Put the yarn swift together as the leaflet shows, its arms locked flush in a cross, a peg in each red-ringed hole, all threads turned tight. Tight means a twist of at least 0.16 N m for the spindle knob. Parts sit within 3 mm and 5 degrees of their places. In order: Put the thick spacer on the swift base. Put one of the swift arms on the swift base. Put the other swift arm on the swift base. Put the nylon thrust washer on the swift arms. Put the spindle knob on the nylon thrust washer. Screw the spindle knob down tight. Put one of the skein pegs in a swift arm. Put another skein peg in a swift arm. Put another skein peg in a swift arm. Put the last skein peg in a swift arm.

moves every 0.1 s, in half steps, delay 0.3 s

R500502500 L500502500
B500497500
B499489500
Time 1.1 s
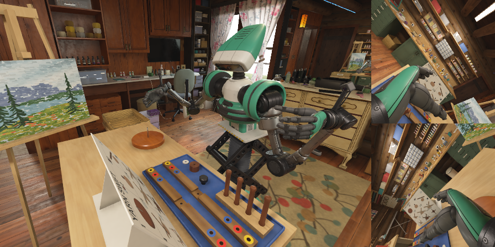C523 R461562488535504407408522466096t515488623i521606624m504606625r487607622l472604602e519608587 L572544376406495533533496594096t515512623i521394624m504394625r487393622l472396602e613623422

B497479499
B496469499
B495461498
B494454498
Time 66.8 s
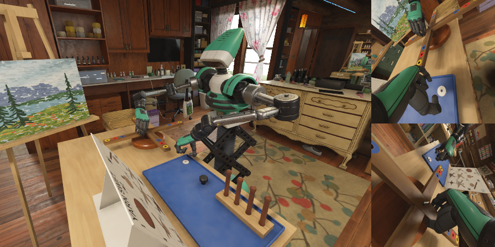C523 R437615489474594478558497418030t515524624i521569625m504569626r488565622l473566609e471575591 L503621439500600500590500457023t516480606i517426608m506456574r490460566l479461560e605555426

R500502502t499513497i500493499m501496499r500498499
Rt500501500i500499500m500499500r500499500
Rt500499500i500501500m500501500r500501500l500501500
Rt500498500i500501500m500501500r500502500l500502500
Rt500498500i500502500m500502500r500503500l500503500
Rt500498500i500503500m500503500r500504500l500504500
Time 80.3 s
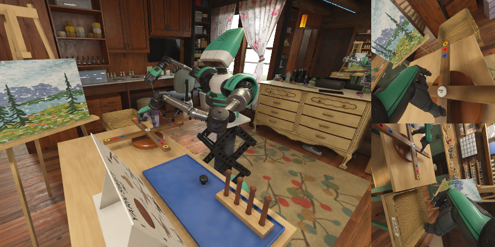C523 R435564602454587519462499408053t515513624i521580626m504581625r488581622l473583609e524550669 L445603494494600499590505456068t516509624i515395624m506456574r490460566l479461559e539576439

L506488494496498506500t499491502i500509502
L514476484494496512500t499486501i500512501
L533474457490496520500t500488500i500512500
L550484431489494526500t500491499i500510499e587488448
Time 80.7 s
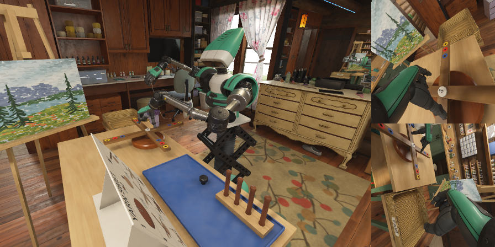C523 R435564602454587519462499408053t515513624i521580626m504581625r488581622l473583609e524550669 L445603494493600499590506456069t515510624i515396624m506456574r490460566l479461559e539576439

L562494415491492524500t500490500i500512500e609486445
L568506410492490518500t500497500i500502500e615484455
L568512410496490510500t500492500i500506500m500500499r500500499l500500499
L568514410500492504500t500499500i500502500m500500501r499500500l500500501
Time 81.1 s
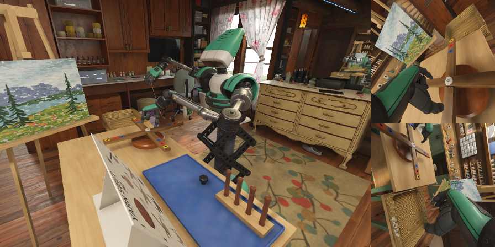C523 R435564602454587519462499408053t515513624i521580626m504581625r488581622l473583609e524550669 L452598483478597491590517460046t515496624i515412625m506456574r490460566l479461559e550574431

L570514410502492500500t500496500i500505500r499500500l500500501
L572516412504490500500t500501500i500501500m500500501r500500501l500500501
L572514414504490500500t500495500i500505500m500500499r500500499l500500499
L574512414502490498500t500499500i500501500m500500499r501500500l501500500
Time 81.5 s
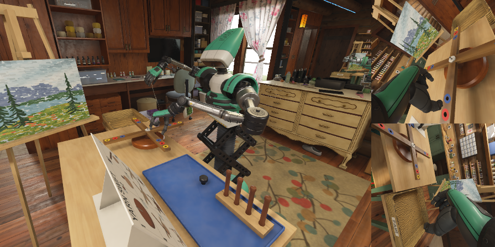C523 R435564602454587519462499408053t515513624i521580626m504581625r488581622l473583609e524550669 L466600464471595488591523465037t515489624i515418625m506456574r490460566l479461559e574570424

L574510414502490498500t500499500i500502500
L576508414504492498500t500499500i500499500m500500501
L578506416504492498500
L578506416502490498500e573450536
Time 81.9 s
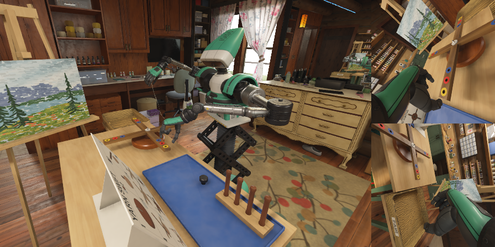C523 R435564602454587519462499408053t515513624i521580626m504581625r488581622l473583609e524550669 L482602445472595487593523472033t515487624i515422625m506456574r490460566l479461559e597560423

L578504416502490498500e563464537
L578504416506490496500e553476535
L578502416508490490500
L576508420512492482500
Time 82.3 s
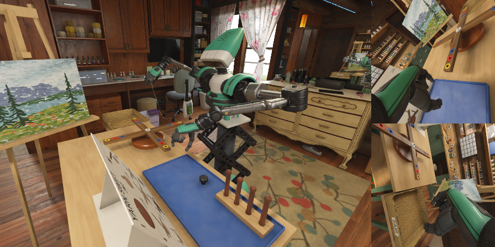C523 R435564602454587519462499408053t515513624i521580626m504581625r488581622l473583609e524550669 L498603427474596487595523479032t515486624i515421625m506456575r491460566l479461560e614547430

L568514424513492476500
L558526431515492472500
L537532453511494474500
L517532476508498482500
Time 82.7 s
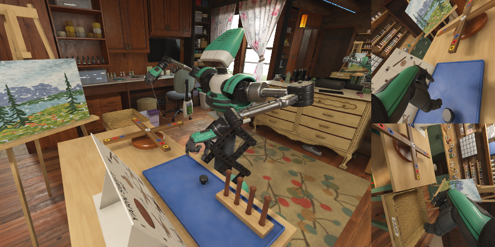C523 R436564602454587519462499408053t515513624i521580626m504581625r488581622l473583609e524550669 L514603410483598493598516487032t515486624i515421625m506456575r491460566l479461560e623544436

L506522494504498490500
L502510500
hold
L500502500
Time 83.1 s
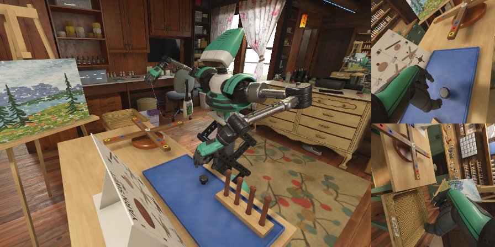C523 R435564602454587519462499408053t515513624i521580626m504581625r488581622l473583609e524550669 L522609402499600500600501491032t515486624i515421625m506456575r491460566l479461560e620545433

L500504500t500499500i500501500
L498514500t501495500i501505500m500500498r499500499l500500499
L496528500t500499500i500501500m500500499r499500500l499500500
L496542500500500498500
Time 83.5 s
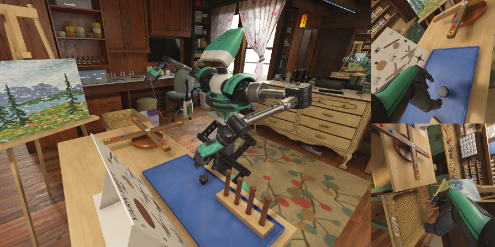C523 R435564602454587519462499408053t515513624i521580626m504581625r488581622l473583609e524550669 L522610402499600500600500491032t515486624i515421625m506456575r491460566l479461560e619545433

L498550500m500500501l500500501
L498548500
L500540500l501500500
L500530500
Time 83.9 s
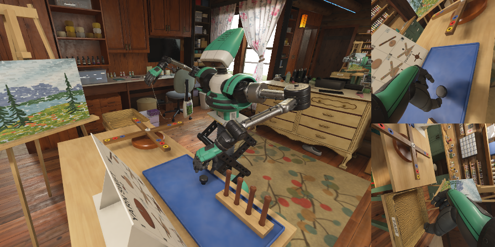C523 R435564602454587519462499408053t515513624i521580626m504581625r488581622l473583609e524550669 L521616402500600500600500491030t515484624i515423625m506456573r490460566l478461559e618546432

L500522500
hold
L500504500
hold
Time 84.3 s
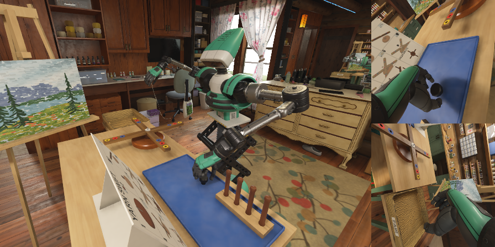C523 R435564602454587519462499408053t515513624i521580626m504581625r488581622l473583609e524550669 L521623402500600500600500491031t515485624i515422625m506456574r490460566l479461560e616548431

hold
Lt500494500i500505500
Lt500488500i500511500
Lt500488500i500512500
Lt500497500i500503500
Lt500493498i501508498m500500498r500499498l500500498
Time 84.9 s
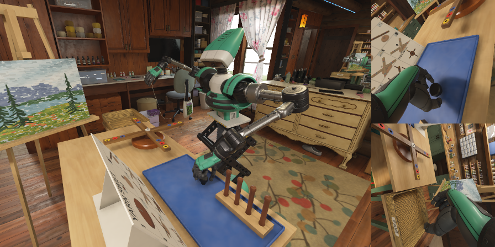C523 R435564602454587519462499408053t515513624i521580626m504581625r488581622l473583609e524550669 L521624402500600500600500491029t515484624i515423625m506456574r490460566l479461560e616548430

Lt501486496i502514496m500500497r500500497
Lt501483496i502516496m500500497l501500497
Lt501482496i502517496m500500497r500500497
Lm500500497r500500497l501499497
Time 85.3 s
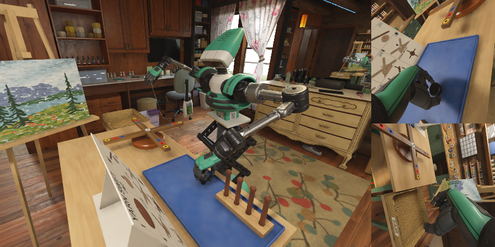C523 R435564602454587519462499408053t515513624i521580626m504581625r488581622l473583609e524550669 L521624402500600500600500491020t515478625i515429625m506456573r490460565l479461559e616548431

Lm500500497
Lm500500497r500500497l500500498
L498494502498500504500m500500497l500500498
L496482506496500508500m500500497r500499497l500500498
L484466516492500516500
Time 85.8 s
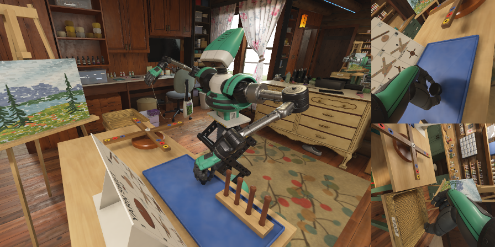C523 R435564602454587519462499408053t515513624i521580626m504581625r488581622l473583609e524550669 L521624402500600500600500491019t515477624i515430625m506456569r490460561l479460555e616548431

L465452533489500524500m500500497r500499498l500499498
L445448549487500526500
L433454560489500524500
L428462566492500518500m500499499r500499499l500499499
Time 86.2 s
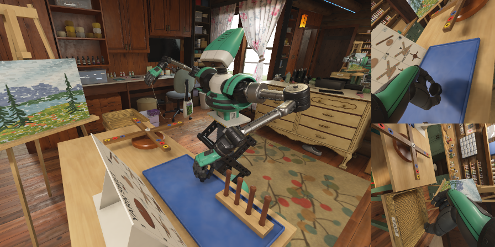C523 R435564602454587519462499408053t515513624i521580626m504581625r488581622l473583609e524550669 L519620403494600497599506491019t515477624i515430625m507456565r490459558l479460553e618547432

L424464568496502512500
L424468572498502506500
L426470574r500499499
L428472576
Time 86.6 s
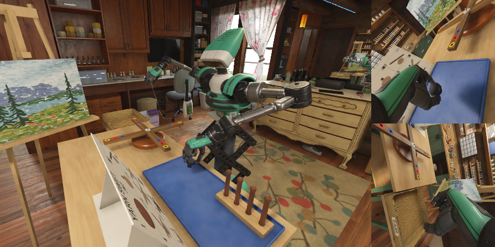C523 R435564602454587519462499408053t515513624i521580626m504581625r488581622l473583609e524550669 L506610415478597489597521491019t515477624i515430625m507456563r490459557l478459551e618544432

L428472578
L430474580
L432474582
L434476584e414552484
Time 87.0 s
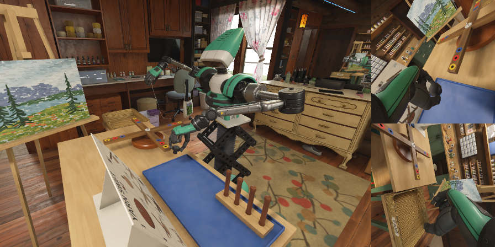C523 R435564602454587519462499408053t515513624i521580626m504581625r488581622l473583609e524550669 L490603430475596488597523490019t515477624i515430625m506455563r490458556l478458551e608551427

L436478586e402544492
L436478588
L438482587
L440484589
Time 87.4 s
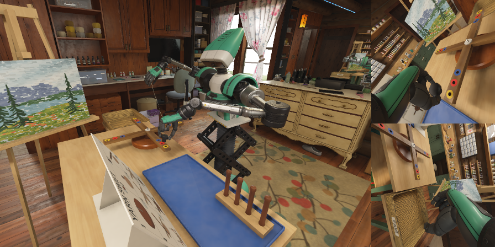C523 R435564602454587519462499408053t515513624i521580626m504581625r488581622l473583609e524550669 L476597447475596488597524490019t515477624i515430625m506455563r490458556l478458551e591563423

L442488591500500498500
L442492591504500492500
L440496591506500486500e385502545
L444506589510500480500e391494553
